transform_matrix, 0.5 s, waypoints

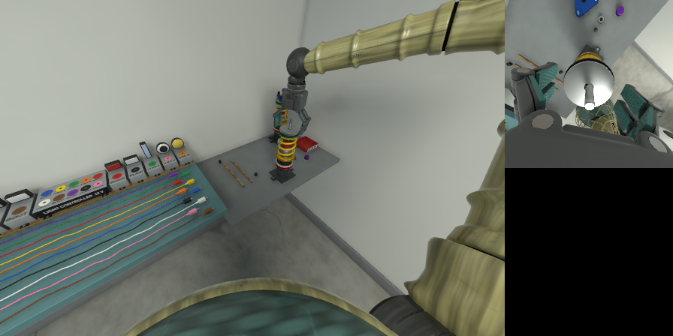R 730 -292 997, 1 -1 -100, -71 -70 0, 103. Base. Camera 133 -17 1342, 73 -14 -67, -19 -98 0
matrix: 0.703 -0.711 0.011 0.730 -0.711 -0.703 -0.011 -0.292 0.016 0.000 -1.000 0.997; gripper: 0.103
base: 0.000 0.000 0.000

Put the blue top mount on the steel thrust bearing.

matrix: 0.722 -0.692 0.007 0.746 -0.692 -0.722 -0.008 -0.300 0.010 0.001 -1.000 1.038
